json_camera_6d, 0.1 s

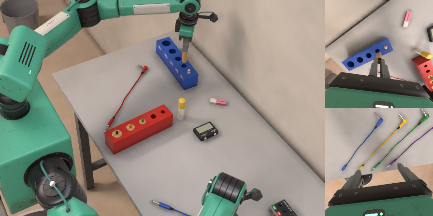R 153 342 1374, -4 67 74, 50 65 -57, 110. L 88 -231 1891, -5 68 73, -18 71 -68, 9. Base. Camera 2205, 4 -67 -74
{"right": {"position": [0.153, 0.342, 1.374], "rotation": [0.865, -0.348, 0.361, 0.500, 0.653, -0.569], "gripper": 0.110}, "left": {"position": [0.088, -0.231, 1.891], "rotation": [0.982, 0.166, -0.090, -0.182, 0.714, -0.676], "gripper": 0.009}, "base": [0.000, 0.000, 0.000]}

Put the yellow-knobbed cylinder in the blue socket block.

{"right": {"position": [0.153, 0.341, 1.374], "rotation": [0.865, -0.348, 0.360, 0.500, 0.653, -0.569], "gripper": 0.110}, "left": {"position": [0.090, -0.228, 1.902], "rotation": [0.982, 0.163, -0.093, -0.183, 0.718, -0.672], "gripper": 0.000}, "base": [0.000, 0.000, 0.000]}
